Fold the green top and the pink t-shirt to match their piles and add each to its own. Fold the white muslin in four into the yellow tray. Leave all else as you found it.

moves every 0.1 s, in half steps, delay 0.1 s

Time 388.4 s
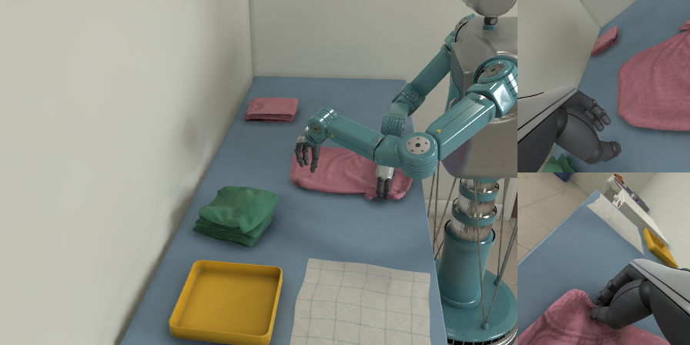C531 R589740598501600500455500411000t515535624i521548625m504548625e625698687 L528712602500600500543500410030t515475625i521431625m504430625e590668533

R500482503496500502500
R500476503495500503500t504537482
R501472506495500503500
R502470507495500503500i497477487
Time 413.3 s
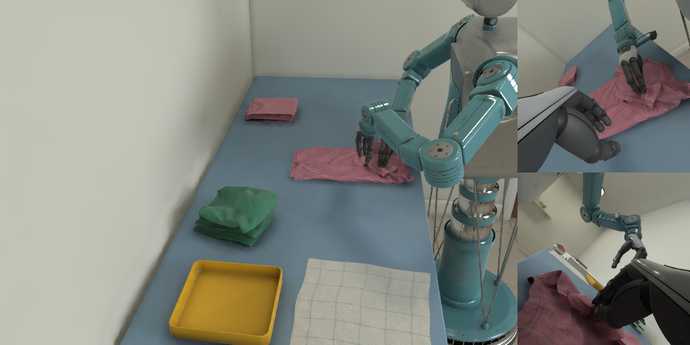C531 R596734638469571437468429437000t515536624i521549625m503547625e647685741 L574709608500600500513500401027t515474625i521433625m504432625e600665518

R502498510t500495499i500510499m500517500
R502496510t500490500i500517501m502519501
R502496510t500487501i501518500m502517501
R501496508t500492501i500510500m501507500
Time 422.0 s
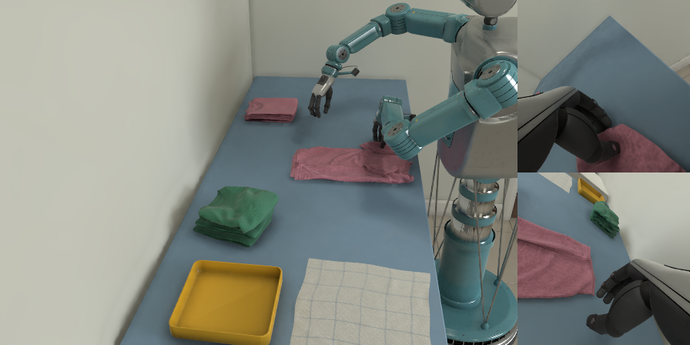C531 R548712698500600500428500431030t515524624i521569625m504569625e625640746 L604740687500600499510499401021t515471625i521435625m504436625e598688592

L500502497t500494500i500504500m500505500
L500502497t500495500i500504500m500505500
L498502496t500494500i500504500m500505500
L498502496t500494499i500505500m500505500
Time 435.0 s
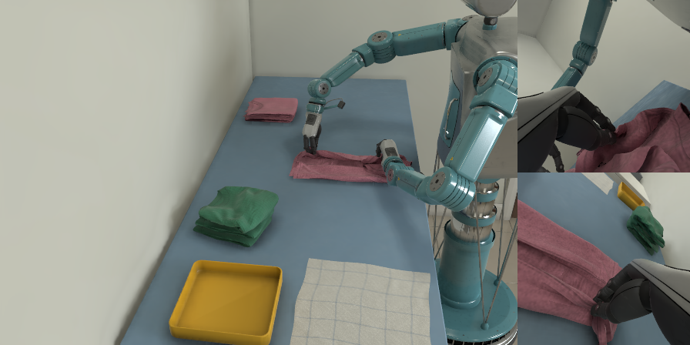C531 R538736666508599513452515414000t516540625i521552626m504548626e603657709 L597731646492565576506576436000t515460625i522449626m503452625e613692530

R499510494
hold
hold
hold
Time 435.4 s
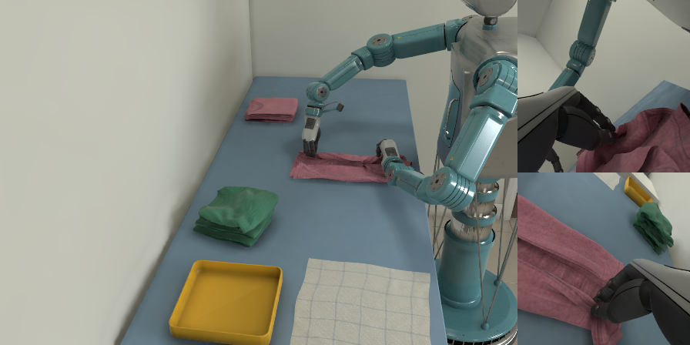C531 R538737665508599515453517413000t516540625i521552626m504548626e602658707 L597731646492565576506576436000t515460625i522449626m503452625e613692530

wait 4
R498500499t503535482i497476488m501488493
R498500496501500498500t502522490i499487494m500497496
R498500493t500499498i499505499m500511499
R498498493t499486500i499515500m501521502
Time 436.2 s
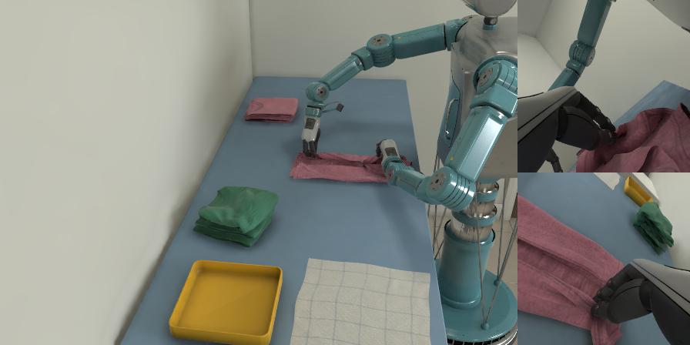C531 R537737664509598515453518413000t516541624i523553626m504551625e602658706 L597731646492565576506576436000t515460625i522449626m503452625e613692530

R497498495t498483500i499516499m501518500
R497498495i499513500
R498500493t500494500i500504500m500503499
R498500493t500499500
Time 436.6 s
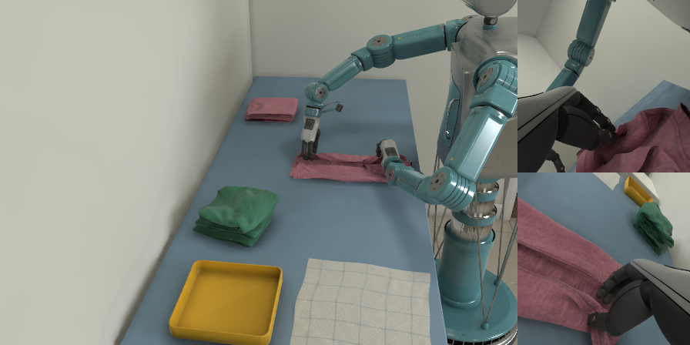C531 R537737663509598515453518413029t515525624i521569626m504569625e601658705 L597731646492565576506576436000t515460625i522449626m503452625e613692530

R497500495m500499500
R498500496t500501500m500499500
hold
hold
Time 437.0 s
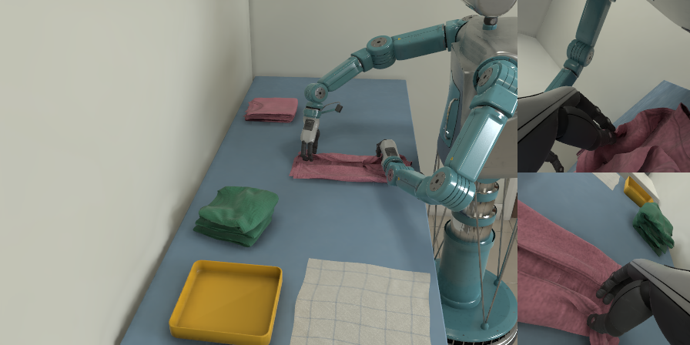C531 R536737662509598515453518413027t515526624i521568626m504568625e601658703 L597731646492565576506576436000t515460625i522449626m503452625e613692530

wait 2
R499490502497502503500
R499478502493506505500
R501468506491508505500
R502462507487510507500
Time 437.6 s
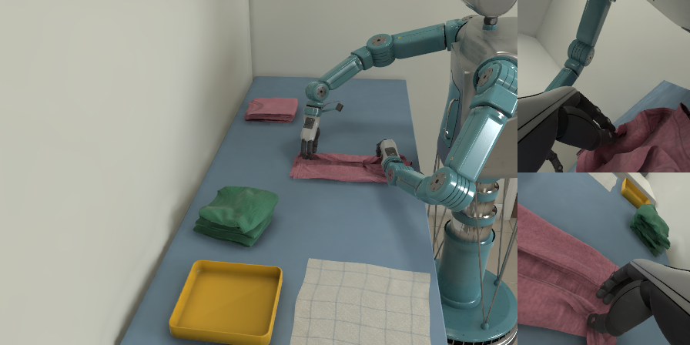C531 R536734662507599512451514414027t515526624i521568626m504568625e602656709 L597731646492565576506576436000t515460625i522449626m503452625e613692530

R503464513484512510500e515476558
R503472518482514513500e522482562
R504480527479516514500e528492561
R505484532479516514500
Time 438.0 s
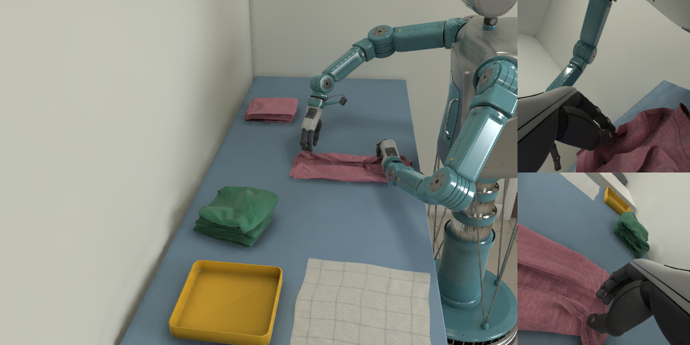C531 R536727665499600500442500418027t515526624i521568626m504568625e606652721 L597731646492565576506576436000t515460625i522449626m503452625e613692530

R505488538482514513500
R506492541484512513500
R504496537487510510500
R503498528489508507500
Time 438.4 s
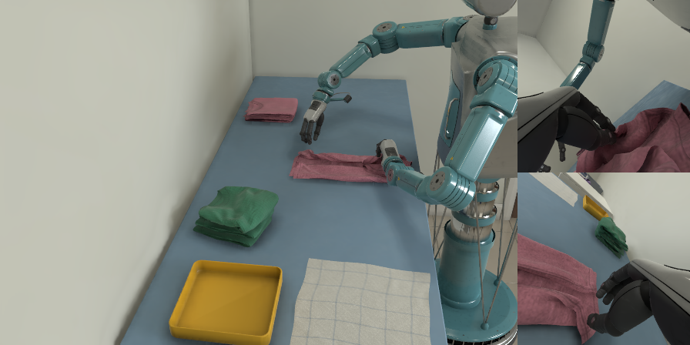C531 R537725672489599488435484425027t515526624i521568626m504568625e614654732 L597731646492565576506576436000t515460625i522449626m503452625e613692530

R500500516493504505500
hold
hold
R500500500
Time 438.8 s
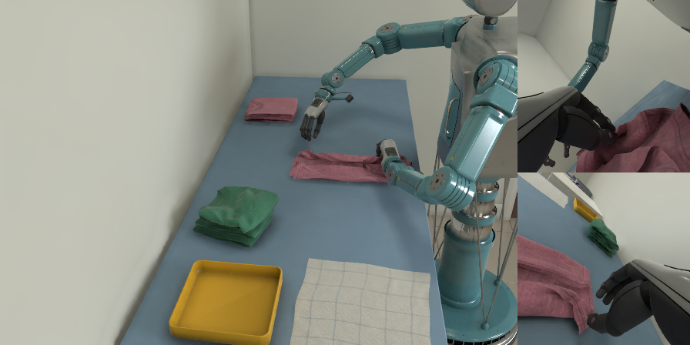C531 R537724675486598484434479428027t515526624i521568626m504568625e616655734 L597731646492565576506576436000t515460625i522449626m503452625e613692530

hold
R500504503499500502500
R499510507495498503500
R498518512491498508500
R497526516488496511500
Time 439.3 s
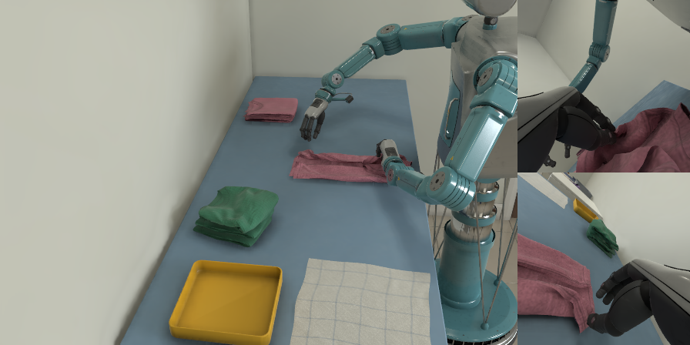C531 R537726676484597482435476428027t515526624i521568626m504568625e618660734 L597731646492565576506576436000t515460625i522449626m503452625e613692530

R497532516486496512500
R497534513484498513500
R499536507487498513500
R499536504491498508500
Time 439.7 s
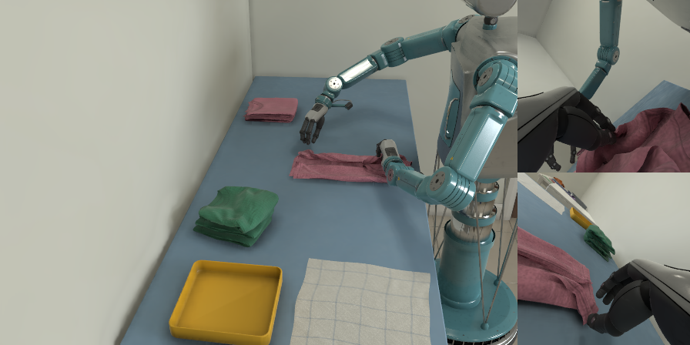C531 R536732678476593472439463430027t515526624i521568626m504568625e624673732 L597731646492565576506576436000t515460625i522449626m503452625e613692530

R497532500495500506500
R497526500496500505500
R500518500
hold
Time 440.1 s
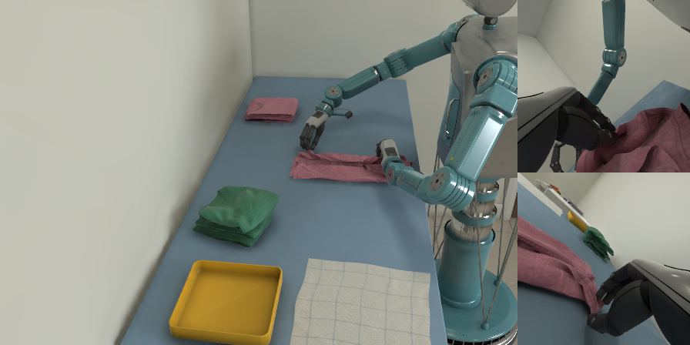C531 R536738678473591468441458431027t515526624i521568626m504568625e625679728 L597731646492565576506576436000t515460625i522449626m503452625e613692530

hold
hold
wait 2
R498500499t500504500i500495500m500496500
R497502497t500505500i500494500m500495500
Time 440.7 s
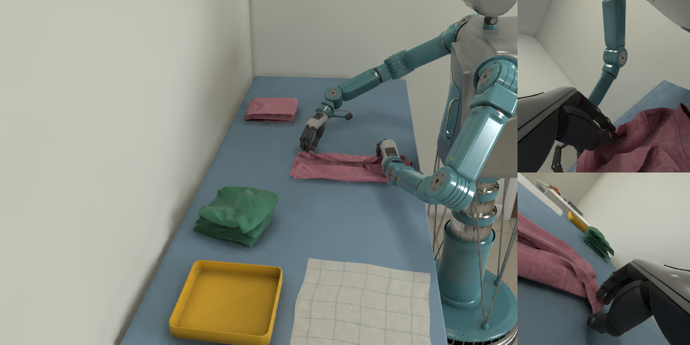C531 R536739678473591468441458431026t515527624i521567626m504567625e625680728 L597731646492565576506576436000t515460625i522449626m503452625e613692530

R497504495i500494500m500495500
R497504495t500504500i500494500m500495500
R497502497t500504500i500494500m500495500
R497502497t500504500i500494500m500495500
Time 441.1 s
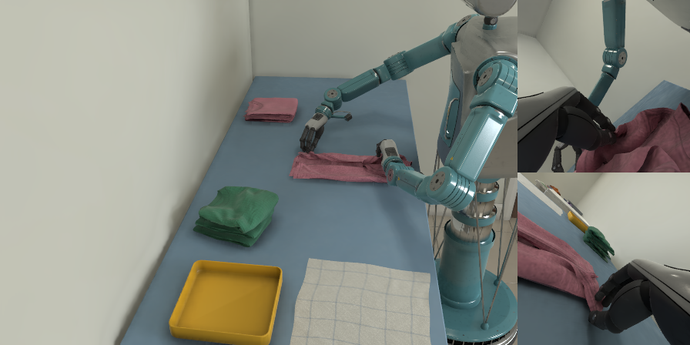C531 R535739677473591468441458431014t515531624i521560626m504561625e624680727 L597731646492565576506576436000t515460625i522449626m503452625e613692530

R497502497t500504500i500493500m500495500
R498502496t500504500i500493500m500495500
R498502496t500505500i500493499m500495500
Rt500505500i500493498m500495500
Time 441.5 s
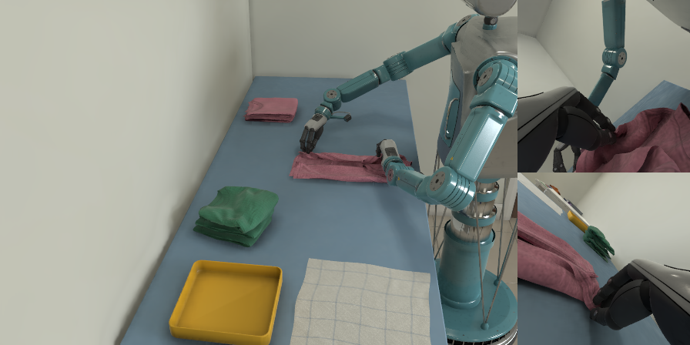C531 R534740677473591468441458431003t515536624i521553626m504555625e624680726 L597731646492565576506576436000t515460625i522449626m503452625e613692530

Rt500505500m500495500
Rt500506500m500495500
Rt500507500m500495500
Rt500507499
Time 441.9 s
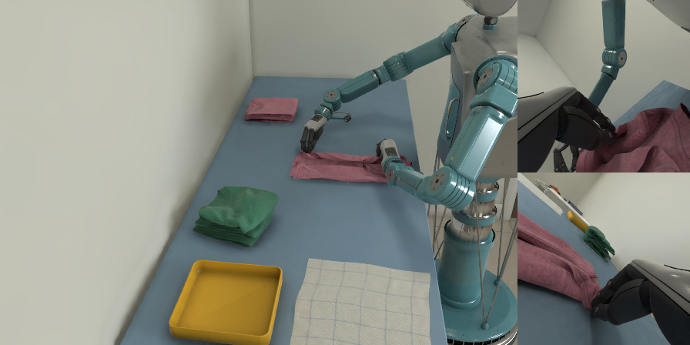C531 R534740677473591468441458431000t515539625i522549625m504550626e624680726 L597731646492565576506576436000t515460625i522449626m503452625e613692530

Ri499500500m500498499
Rt502517493i498491496m500494496
Rt504528487i497482492m501491494
Rt505535480i497475487m501488492
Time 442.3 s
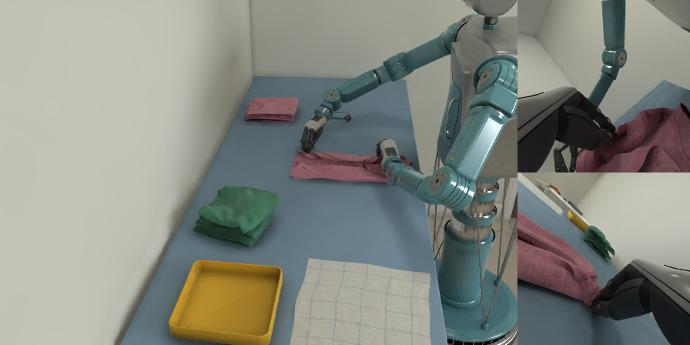C531 R534740677473591468441458431000t514544624i521550626m505547625e624680726 L597731646492565576506576436000t515460625i522449626m503452625e613692530

Rt505534481m500488493
hold
hold
R500496500
R500490500503500497500t505532482
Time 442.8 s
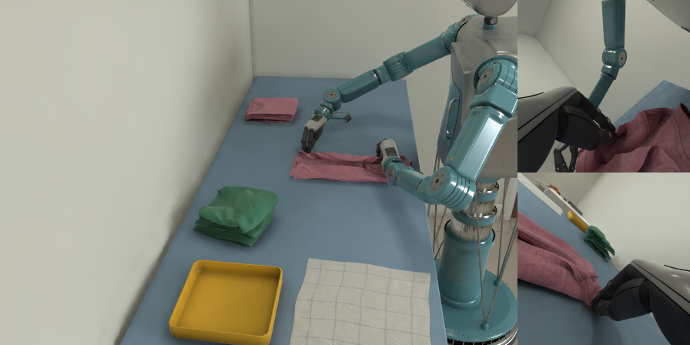C531 R534740677473591468441458431000t514546624i522549625m505547625e624680726 L597731646492565576506576436000t515460625i522449626m503452625e613692530

R497484497507500495500
R495480496508500493500
R494478495510500490500e476456511
R491476492513500487500
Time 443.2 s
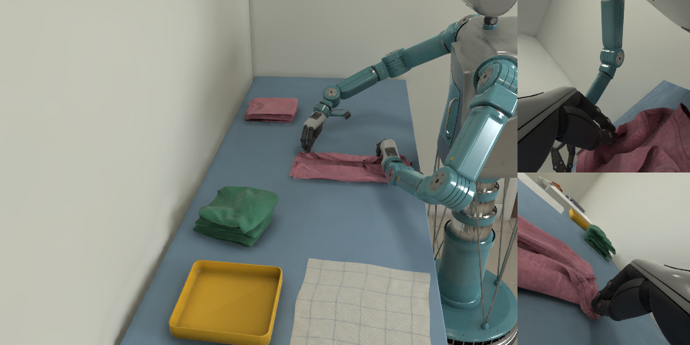C531 R534736676477594473439465429000t514546624i522549625m505547625e620674728 L597731646492565576506576436000t515460625i522449626m503452625e613692530

R486480486516502487500
R484484479517504485500t501497501i499501500m499504501
R482488478518504484500
R480492477517504485500t501499500m499503500
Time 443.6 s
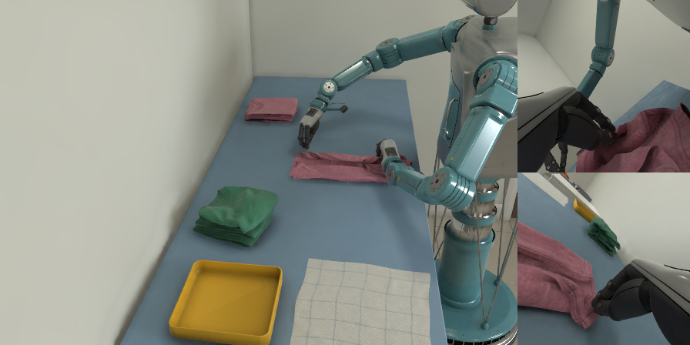C531 R531733673487598485435480427000t514543625i521552626m504549625e612664725 L597731646492565576506576436000t515460625i522449626m503452625e613692530

R480498477516502487500t502511496i499491497m500498498
R482502478516502487500t502513495i499490496m500497498
R482506478513502487500t502509497i499492497m500498499
R485512480512500489500t501502499i500497499m500501500
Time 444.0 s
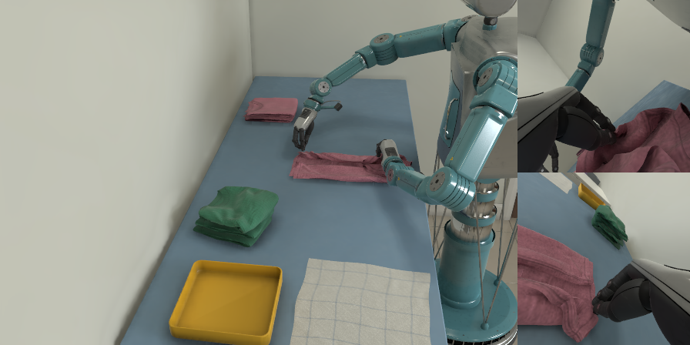C531 R528733669495600495433493427000t514544624i521551626m504549625e605660714 L597731646492565576506576436000t515460625i522449626m503452625e613692530

R488516483509500492500t501501499i500498499
R490518487508500493500t501501499i500498499
R493516489507500495500
R496512492505500497500t500503499i500497499m500499500
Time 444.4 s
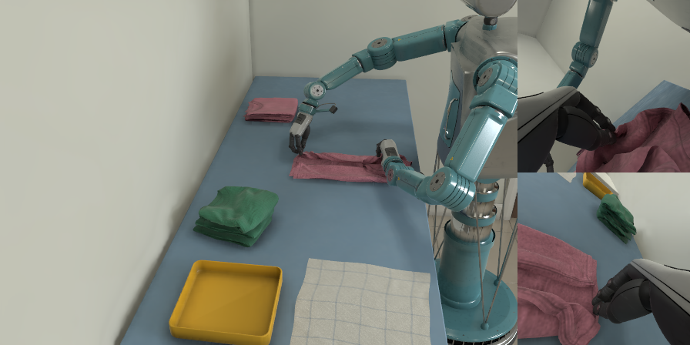C531 R525736666502600501432502426000t514543624i521552626m504550625e602661704 L597731646492565576506576436000t515460625i522449626m503452625e613692530

R498508496
hold
hold
Ri500498499
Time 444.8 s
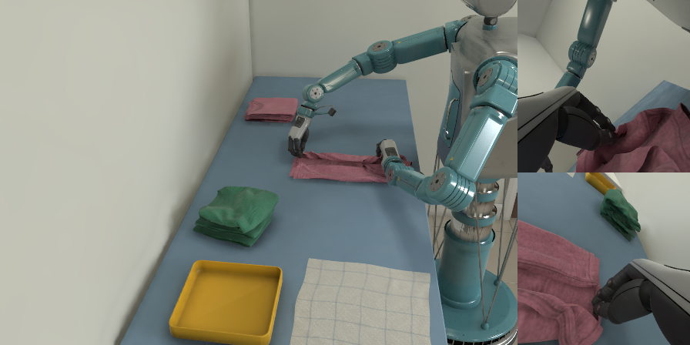C531 R525737666503600503432504426000t514543623i522552626m504549625e602662702 L597731646492565576506576436000t515460625i522449626m503452625e613692530

Rt500502499
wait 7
R500494503500504500500t500501499i500499500m500501500
R502488504499510502500t500492501i500508501m500509501
R503482505499514502500t500479501i501519501m499522502
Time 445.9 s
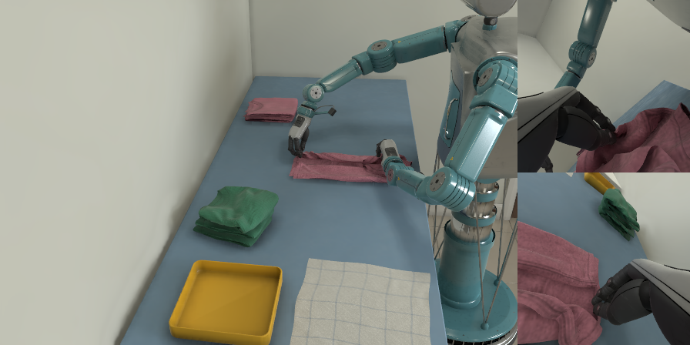C531 R526736666502600502429503430000t514540624i522555626m504554625e602661705 L597731646492565576506576436000t515460625i522449626m503452625e613692530

R505480507499516502500t500474501i500524500m500524501
R507478508499520502500t500481500i499518499m501517499e499456533
R508478509497526503500m501508499
R508482512497528503500
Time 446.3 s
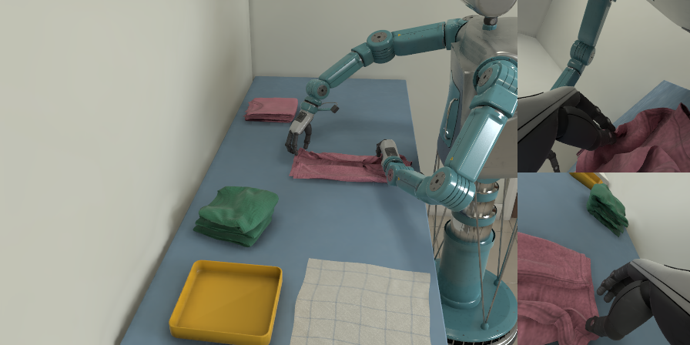C531 R527731668500600501419501442043t514518624i522576626m504575625e602652712 L597731646492565576506576436000t515460625i522449626m503452625e613692530

R510488513497530500500t501499500
R511492512498530499500e498460509
R511494512498530499500t501501500i499499500e501472508
R511498512500532500500e506484512
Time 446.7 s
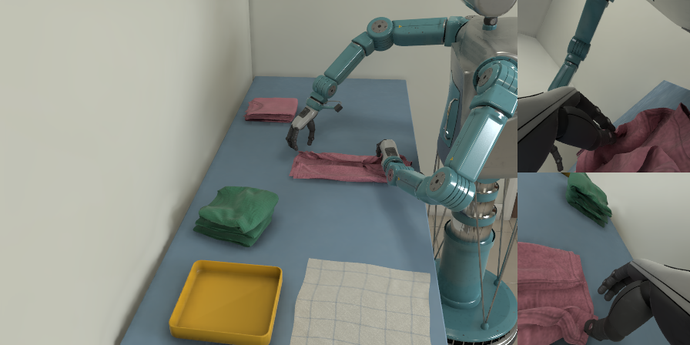C531 R529730670500600500408500460044t515517624i521576625m504576625e602644714 L596731646492565576506576436000t515460625i522449626m503452625e613692530

R510496513500532500500i500499500e506502518
R510498510500532500500e509512520
R510498513500532500500
R508496512500532500500
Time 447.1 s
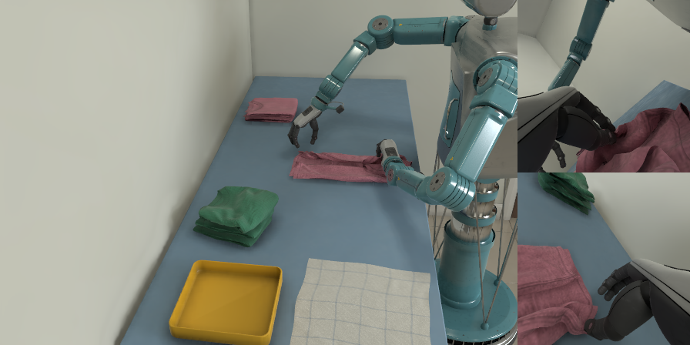C531 R531729673500600500402500479043t515518624i521576625m504576625e604644718 L597731646492565576506576436000t515460625i522449626m503452625e613692530

R510498510500532500500
R508502509500530500500
R507506508500530500500
R507512508500530500500
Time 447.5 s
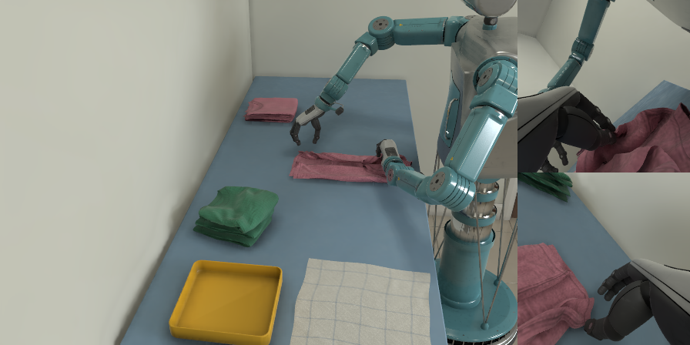C531 R533730675500600500400500504043t515518624i521576625m504576625e604646719 L597731646492565576506576436000t515460625i522449626m503452625e613692530

R506518505500528500500
R505522504500524500500
R503522505500520500500
R505520504500516500500
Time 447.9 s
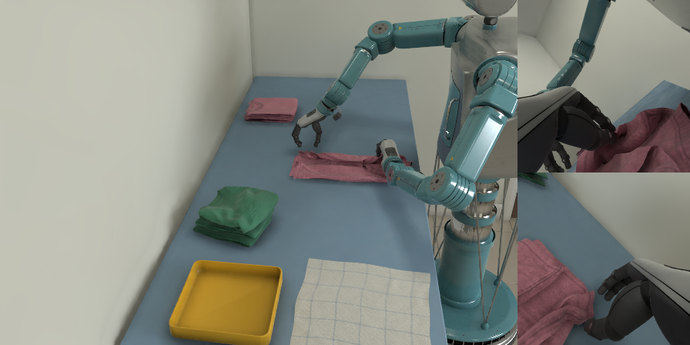C531 R534734676500600499402500521043t515518624i521576625m504576625e604650717 L597731646492565576506576436000t515460625i522449626m503452625e613692530

R503516503500512500500
R500508500
R500504500
hold
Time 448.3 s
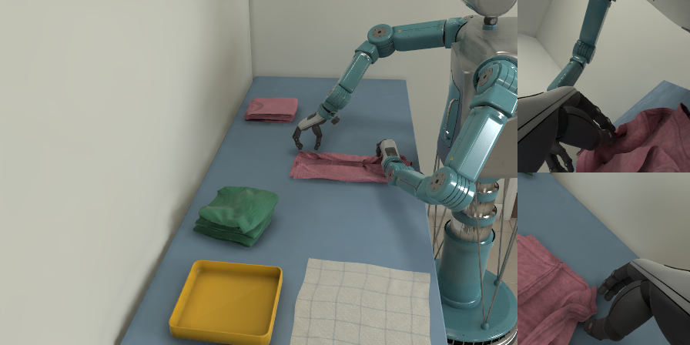C531 R534736676500600499403500525043t515518624i521576625m504576625e604652716 L597731646492565576506576436000t515460625i522449626m503452625e613692530

hold
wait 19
R501512498e496502492
R503524497
R501528496
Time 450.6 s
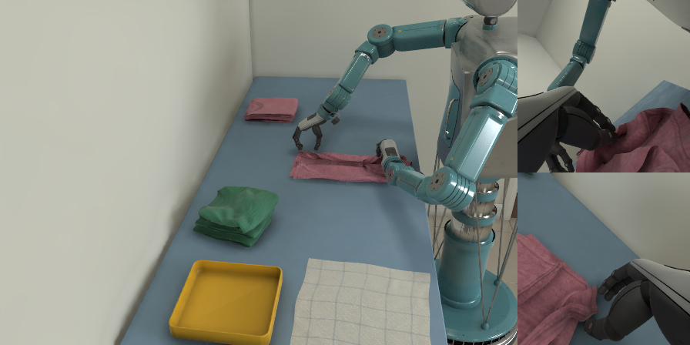C531 R534737676500600500403500525043t515518624i521576625m504576625e603653715 L597731646492565576506576436000t515460625i522449626m503452625e613692530

R500522497
R498512499
R500504500
hold
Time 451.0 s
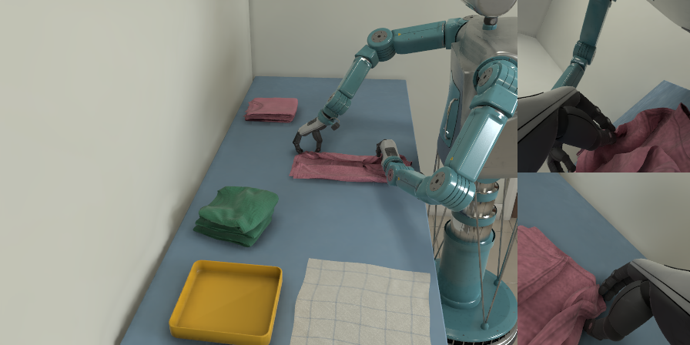C531 R534741676500600500403500525043t515518624i521576625m504576625e603655713 L597731646492565576506576436000t515460625i522449626m503452625e613692530

R500502500501502498500
hold
hold
Rm500499500
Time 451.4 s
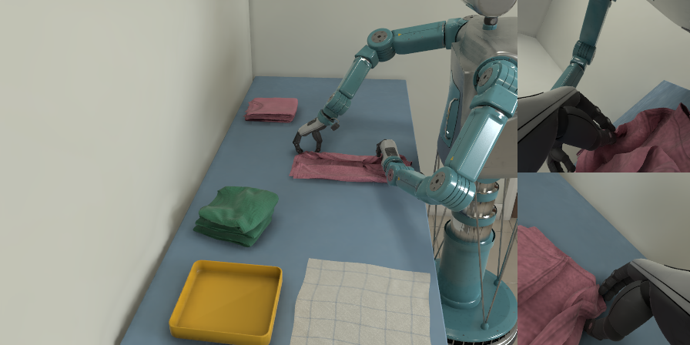C531 R534741676500600500403500525043t515518624i521576625m504575625e603655713 L597731646492565576506576436000t515460625i522449626m503452625e613692530

Rt500505500i500495500m500495500
hold
Ri500495500m500495500
R502502501t500504500i500495500m500495500
Ri500495500m500495500
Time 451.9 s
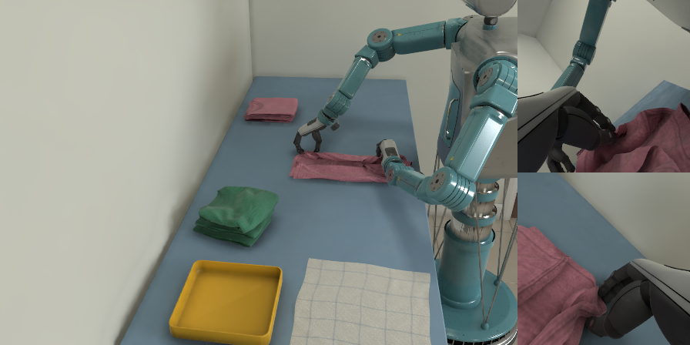C531 R534741676500600500403500525033t515523624i521571625m504569625e603655713 L597731646492565576506576436000t515460625i522449626m503452625e613692530

R502502501500500500500t500504500i500495500m500495500
Rt500504500i500495500m500495500
R500502500t500504500i500495500m500495500
Rt500504500i500495500m500495500
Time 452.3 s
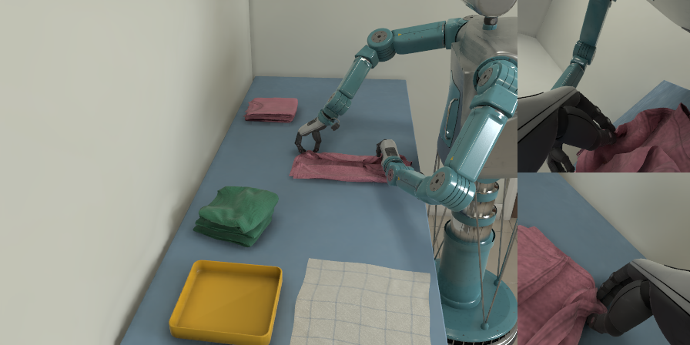C531 R534741676500600500403500525022t515527624i521565625m504563625e603655713 L597731646492565576506576436000t515460625i522449626m503452625e613692530

Rt500504500i500495500m500495500
Rt500504500i500495500m500495500
Rt500504500i500494500m500495500
Rt500504500i500494500m500494500
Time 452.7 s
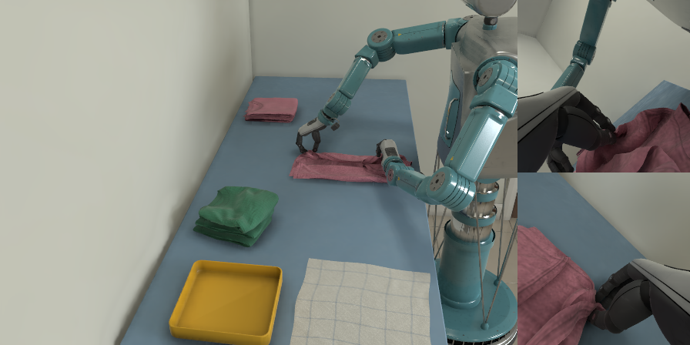C531 R534741676500600500403500525010t516532624i521558626m504556626e603655713 L597731646492565576506576436000t515460625i522449626m503452625e613692530

Rt500505500i500494500m500494500
Rt499505500i500494500m500494500
Rt499505500i500494499m500494499
Rt499506500i500493499m500494499
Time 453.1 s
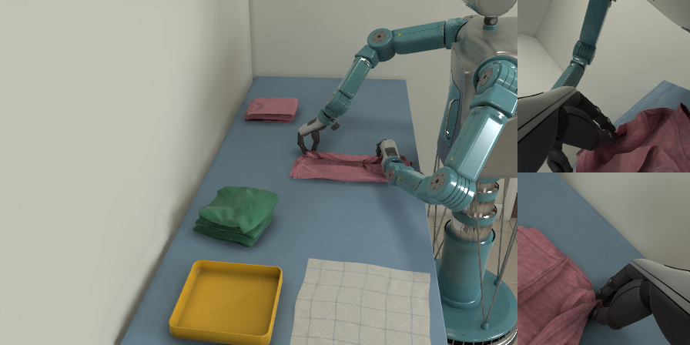C531 R534741676500600500403500525001t515535625i521552626m504551626e603655713 L597731646492565576506576436000t515460625i522449626m503452625e613692530

Rt500507499
Rt500505499i499498500m500498499
Rt501519493i498489495m500493496
Rt503531487i497480491m501489494
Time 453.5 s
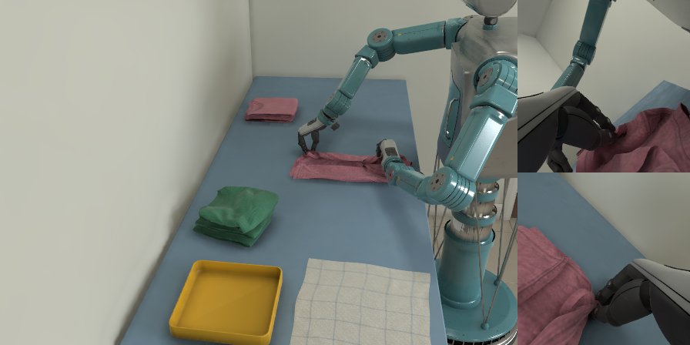C531 R534741675500600500403500525000t515536625i521551626m504549626e603655713 L597731646492565576506576436000t515460625i522449626m503452625e613692530

Rt505538481i497475487m502486492
hold
hold
hold
hold
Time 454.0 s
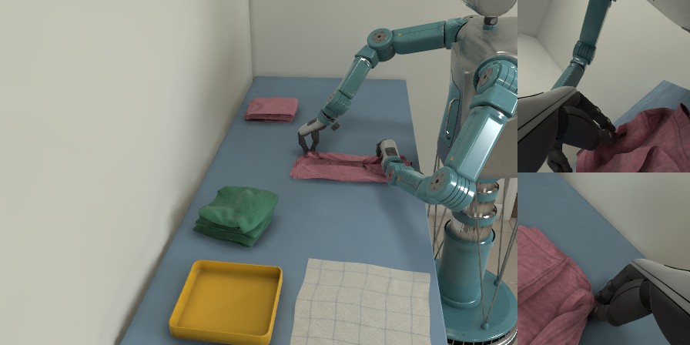C531 R534741676500600500403500525000t516537625i522550626m503546625e603655713 L597731646492565576506576436000t515460625i522449626m503452625e613692530

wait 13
R498496499503498500500
R498488499507496498500
R495480496510496498500
R493478492513496497500
R492476488515494497500
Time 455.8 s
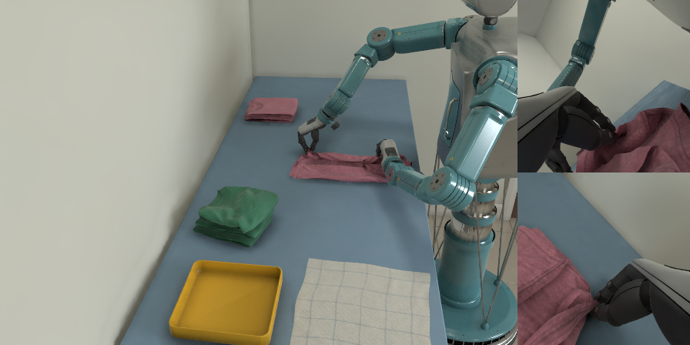C531 R534738675502600505403500523000t515537625i522550626m503546625e602652711 L597731646492565576506576436000t515460625i522449626m503452625e613692530

R490476487518492497500e492496478
R488480486518492497500
R490484484515492497500
R490486484514494498500
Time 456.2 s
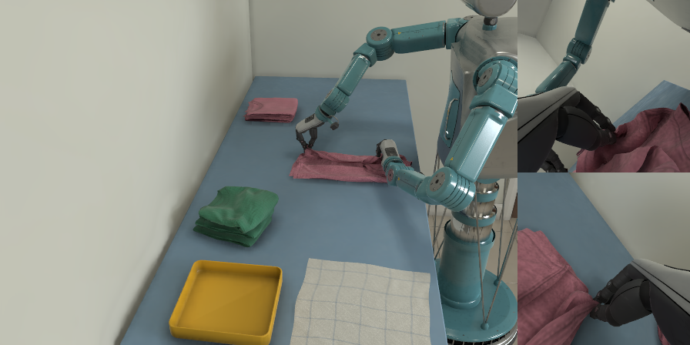C531 R532734673503598517402500518000t516537625i522550626m503546625e600651706 L597731646492565576506576436000t515460625i522449626m503452625e613692530

R492490488511496499500
R495496493507496498500
hold
R500500500500500500500
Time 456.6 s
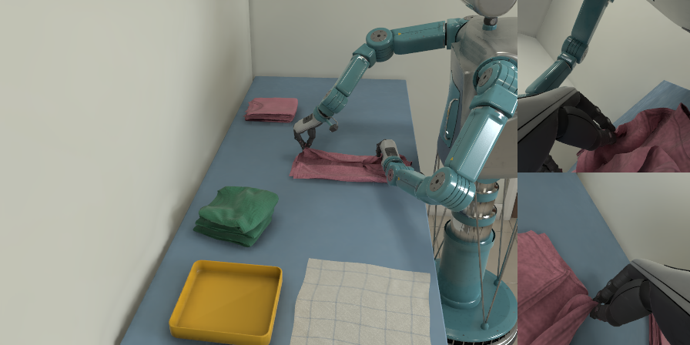C531 R530732671504597524401501515000t516537625i522550626m503546625e599651702 L597731646492565576506576436000t515460625i522449626m503452625e613692530

hold
hold
hold
R495500496506496499500
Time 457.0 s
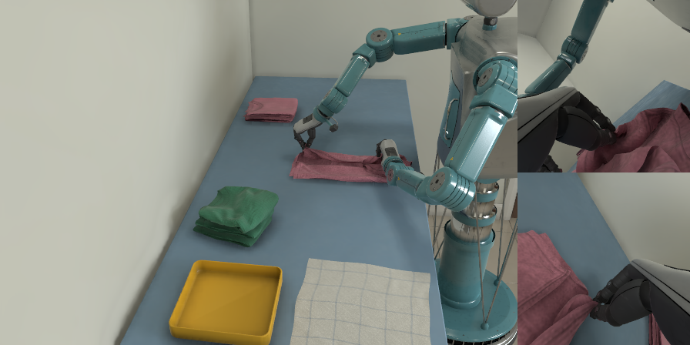C531 R530732671504597524401500515000t516537625i522550626m503546625e599651702 L597731646492565576506576436000t515460625i522449626m503452625e613692530

R490502490511494499500
R488502480517490498500
R486504476521486499500
R484506475524486499500
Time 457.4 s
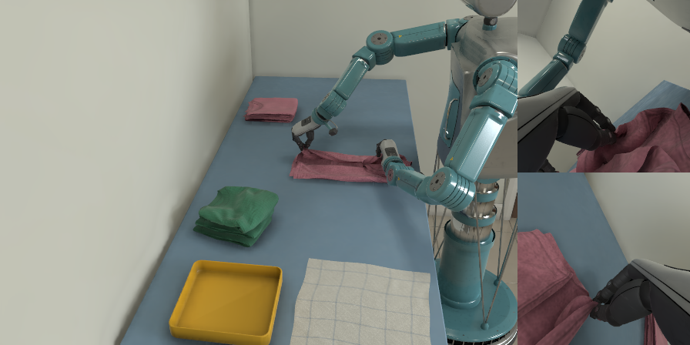C531 R528732668503593537400500507000t515537625i522550626m503546625e598652695 L597731646492565576506576436000t515460625i522449626m503452625e613692530

R485510477524488499500e504530444
R485516480521488499500e509536448
R488520483517490501500e510536452
R493518487513492500500e510530459
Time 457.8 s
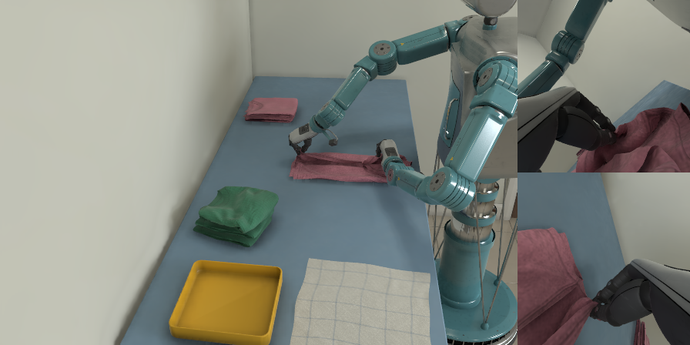C531 R525735664500587550400500499000t515537625i522550626m503546625e599659683 L597731646492565576506576436000t515460625i522449626m503452625e613692530

R495516491510496500500e509524469
Re505514484
R498504499502498501500
hold
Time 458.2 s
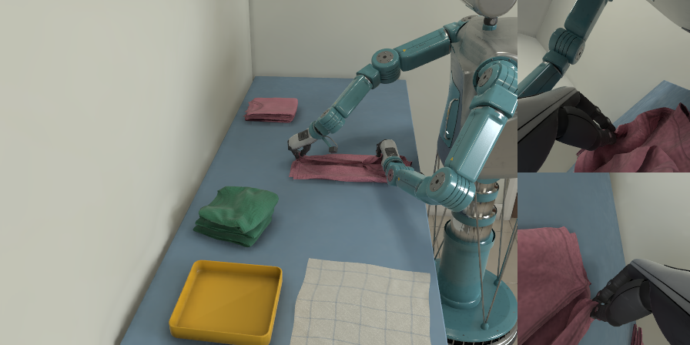C531 R524737663499585553400500498000t515537625i522550626m503546625e601662679 L597731646492565576506576436000t515460625i522449626m503452625e613692530

hold
hold
R500500497t504534484i497479490m502492495
R498498496t502517493i499496498m501503499
R499498494t500497499i499510500m500514501
